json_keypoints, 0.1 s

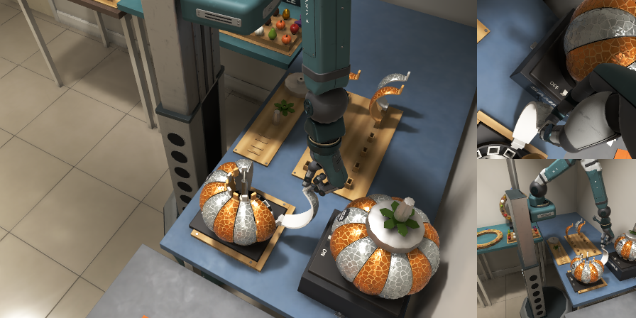R 367 -323 205, -45 -4 -89, 87 -22 -43, 0, tips 15 40 124, 17 56 125, 6 45 63. Base. Camera 419 -863 978, -23 56 -79, 92 38 0
{"arm": {"points": [421.0, -318.0, 312.0, 358.2, -321.1, 209.3, 375.7, -325.5, 200.7], "thumb": [15.1, 39.9, 124.2], "index": [16.6, 55.8, 125.3], "middle": [6.5, 45.3, 62.6]}, "base": [0.0, 0.0, 0.000]}

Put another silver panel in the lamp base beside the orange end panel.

{"arm": {"points": [416.0, -331.4, 304.5, 350.1, -330.2, 203.7, 367.2, -334.9, 194.5], "thumb": [16.8, 49.0, 120.4], "index": [18.0, 45.8, 121.1], "middle": [6.4, 45.3, 62.5]}}
